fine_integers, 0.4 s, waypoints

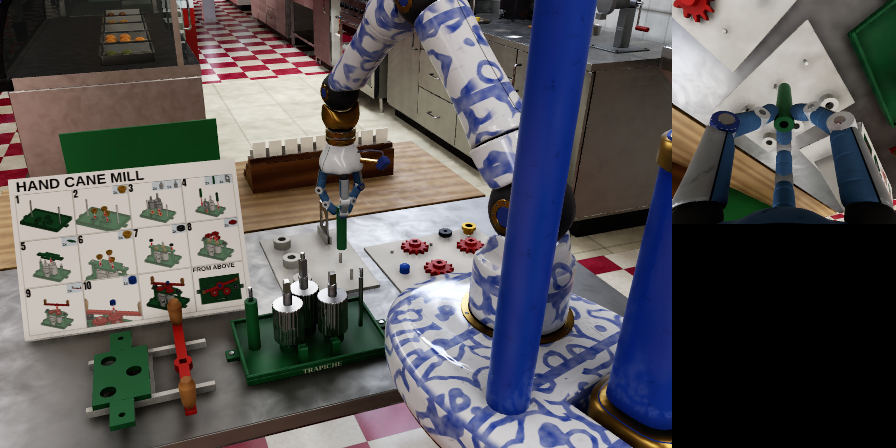R 545 -17 148, 0 0 -100, -8 100 0, 15, tips 0 -15 146, 14 8 146, -13 8 146. Base. Camera -417 630 689, 75 -49 -44, -55 -83 -1
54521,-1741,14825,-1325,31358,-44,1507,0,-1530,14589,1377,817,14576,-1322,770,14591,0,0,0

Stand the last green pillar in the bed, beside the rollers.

41414,4518,21402,-889,31412,67,49,0,-77,13801,-324,-383,13373,485,-319,13395,8,5,0
